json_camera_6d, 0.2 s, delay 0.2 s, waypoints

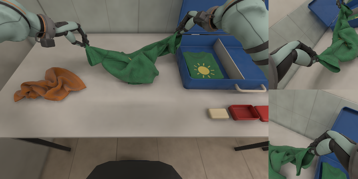R 169 -222 460, -46 31 83, 4 -93 36, 0, tips 11 35 104, 18 39 104, 3 38 105. L -188 -168 444, 25 39 89, -46 85 -25, 0, tips 15 -38 103, 19 -48 106, 4 -42 104. Base. Head 0 44. Camera 496, 0 -55 -84
{"right": {"position": [0.169, -0.222, 0.460], "rotation": [-0.885, -0.201, -0.420, 0.038, -0.930, 0.365], "gripper": 0.000, "thumb": [0.011, 0.035, 0.104], "index": [0.018, 0.039, 0.104], "middle": [0.003, 0.038, 0.105]}, "left": {"position": [-0.188, -0.168, 0.444], "rotation": [0.851, 0.348, -0.392, -0.462, 0.851, -0.248], "gripper": 0.000, "thumb": [0.015, -0.038, 0.103], "index": [0.019, -0.048, 0.106], "middle": [0.004, -0.042, 0.104]}, "base": [0.000, 0.000, 0.000], "head": [-0.002, 0.769]}

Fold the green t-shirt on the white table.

{"right": {"position": [0.179, -0.241, 0.413], "rotation": [-0.894, -0.137, -0.426, 0.010, -0.958, 0.287], "gripper": 0.000, "thumb": [0.016, 0.065, 0.088], "index": [0.014, 0.019, 0.093], "middle": [0.004, 0.028, 0.099]}, "left": {"position": [-0.188, -0.209, 0.399], "rotation": [0.847, 0.348, -0.402, -0.452, 0.870, -0.198], "gripper": 0.000, "thumb": [0.016, -0.061, 0.089], "index": [0.015, -0.025, 0.095], "middle": [0.004, -0.036, 0.100]}, "base": [0.000, 0.000, 0.000], "head": [-0.008, 0.760]}
